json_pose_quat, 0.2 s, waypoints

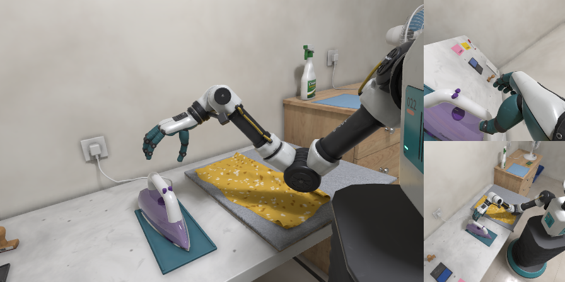R 600 -215 221, 40 12 -91, 66 65 38, 80, tips 15 -1 124, 21 94 125, 4 94 125, -12 95 122, -26 92 108. Camera 255 386 491, 30 -90 -33, -95 -28 -9
{"arm": {"position": [0.600, -0.215, 0.221], "rotation": [0.165, 0.394, 0.894, 0.137], "gripper": 0.080, "thumb": [0.015, -0.001, 0.124], "index": [0.021, 0.094, 0.125], "middle": [0.004, 0.094, 0.125], "ring": [-0.012, 0.095, 0.122], "little": [-0.026, 0.092, 0.108]}}

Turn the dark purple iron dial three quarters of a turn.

{"arm": {"position": [0.592, -0.218, 0.206], "rotation": [0.182, 0.372, 0.862, 0.294], "index": [0.021, 0.095, 0.125], "little": [-0.027, 0.095, 0.106]}}
